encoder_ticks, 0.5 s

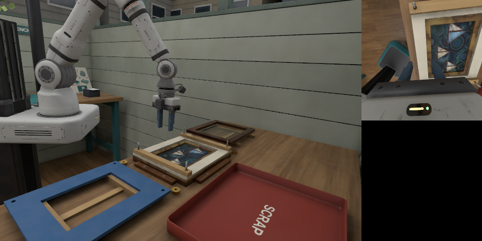R joints 11 28 121 0 32 -57, 497 -85 109, 0 0 -100, 71 -71 0, 48. Torso joints 521. Base. Camera 466 -892 351, 11 96 -26, 99 -10 5
2175,2362,3422,2053,2407,1403,48,521,0,0,2048

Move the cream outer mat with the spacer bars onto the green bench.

2174,2451,3426,2052,2315,1404,48,521,0,0,2048
